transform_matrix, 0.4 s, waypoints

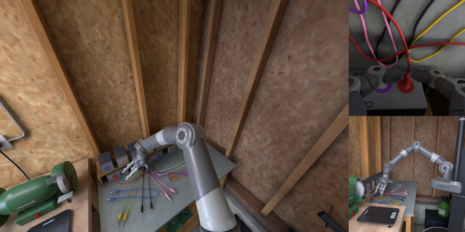R 639 340 44, 16 19 -97, -51 85 8, 17, tips 0 -21 158, 30 125 157, 0 19 160, -30 124 157. Base. Camera 31 148 846, 86 -9 -50, -11 -99 0
matrix: -0.844 -0.512 0.158 0.639 -0.483 0.855 0.190 0.340 -0.232 0.084 -0.969 0.044; gripper: 0.017; thumb: 0.000 -0.021 0.158; index: 0.030 0.125 0.157; middle: 0.000 0.019 0.160; ring: -0.030 0.124 0.157
base: 0.000 0.000 0.000

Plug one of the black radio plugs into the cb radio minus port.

matrix: -0.962 -0.185 0.199 0.595 -0.165 0.980 0.113 0.318 -0.216 0.076 -0.973 0.060; gripper: 0.016; index: 0.030 0.124 0.157; ring: -0.030 0.125 0.157
